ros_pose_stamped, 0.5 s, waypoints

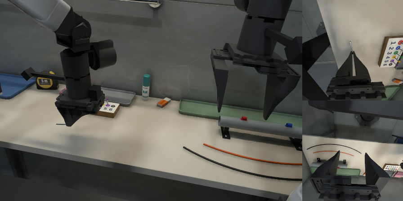R 284 -260 200, -1 2 -100, 0 100 2, 75. L 371 127 40, 3 -3 -100, 100 3 3, 4. Camera -55 -148 382, 86 12 -49, 18 -98 7
right_pose: {position: {x: 0.2837, y: -0.2600, z: 0.2005}, orientation: {x: 0.002, y: -1.000, z: -0.010, w: 0.004}}
right_gripper: {position: 0.0750}
left_pose: {position: {x: 0.3706, y: 0.1275, z: 0.0402}, orientation: {x: 0.696, y: 0.717, z: 0.001, w: 0.019}}
left_gripper: {position: 0.0043}

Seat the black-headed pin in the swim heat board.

right_pose: {position: {x: 0.2836, y: -0.2600, z: 0.2005}, orientation: {x: 0.002, y: -1.000, z: -0.010, w: 0.005}}
left_pose: {position: {x: 0.4487, y: 0.1033, z: 0.0872}, orientation: {x: 0.481, y: 0.858, z: -0.008, w: 0.179}}
left_gripper: {position: 0.0000}
